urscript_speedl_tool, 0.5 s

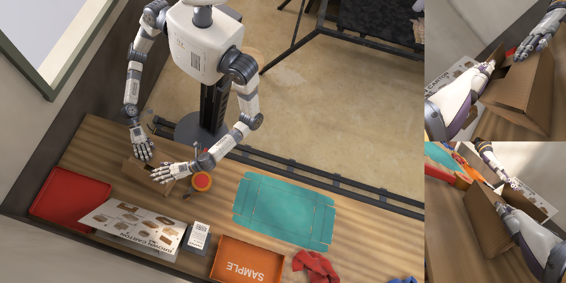R -272 1389 517, 16 91 -39, 35 -42 -84, 30, tips 56 104 74, 27 143 98, 5 154 101, -18 145 97, -40 122 85. L -128 1330 362, -43 90 -12, 87 44 20, 32, tips 55 -104 74, 26 -143 97, 4 -158 96, -18 -147 95, -40 -123 85. Base. Camera 2241, 6 92 38, 100 -6 0

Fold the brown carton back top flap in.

speedl(in_tool([0.002, -0.009, -0.006, 0.00, 0.00, 0.00]), a=5) # right
rq_move(182) # right
set_thumb([0.000, 0.000, 0.000]) # right
set_index([0.000, 0.000, 0.000]) # right
set_middle([-0.002, -0.001, 0.000]) # right
set_ring([0.000, 0.000, 0.000]) # right
set_little([0.000, 0.000, 0.000]) # right
speedl(in_tool([0.037, 0.060, 0.057, 0.00, 0.00, 0.00]), a=5) # left
rq_move(182) # left
set_thumb([0.000, 0.000, 0.000]) # left
set_index([0.000, 0.000, 0.000]) # left
set_middle([-0.002, 0.010, 0.010]) # left
set_ring([0.000, 0.005, 0.006]) # left
set_little([0.000, 0.000, 0.000]) # left
set_base([0.000, 0.000, 0.000])
